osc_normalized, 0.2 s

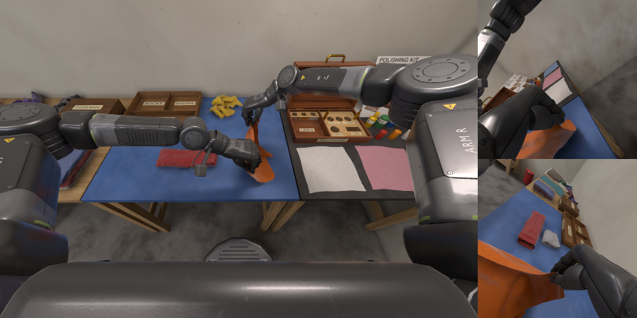R 566 -47 171, 2 7 -100, 24 97 7, 0, tips 15 40 126, 20 55 127, 4 51 126, -13 47 122, -27 49 110. L 342 -43 174, 0 -30 -96, 0 96 -30, 0, tips 15 -42 126, 22 -48 125, 3 -50 127, -13 -47 122, -28 -49 110. Base. Head 0 54. Camera 68 0 623, 58 0 -82, 0 -100 0

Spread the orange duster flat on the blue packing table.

[0.009, -0.138, 0.163, 0.027, -0.001, 0.025, 1.00, 0.000, 0.000, 0.000, 0.000, 0.000, 0.000, 0.000, 0.000, 0.000, 0.000, 0.000, 0.000, 0.000, 0.000, 0.000, 0.003, -0.141, 0.166, -0.032, 0.002, 0.000, 1.00, 0.000, 0.000, 0.000, 0.000, 0.000, 0.000, 0.000, 0.000, 0.000, 0.000, 0.000, 0.000, 0.000, 0.000, 0.000, 0.000, 0.000, 0.000, 0.000, 0.000]
